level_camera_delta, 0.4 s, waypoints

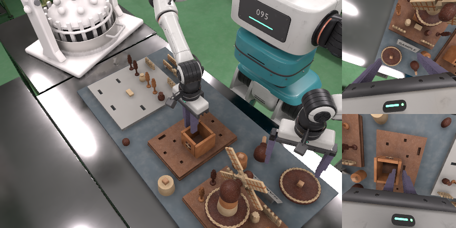R 17 896 688, 0 100 0, -60 0 80, 23. L 300 816 474, 1 100 0, -93 1 36, 128. Base. Camera 997, -5 77 64, 100 6 0

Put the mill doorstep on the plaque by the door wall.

R460461539500500500535 L500500500 B500500500
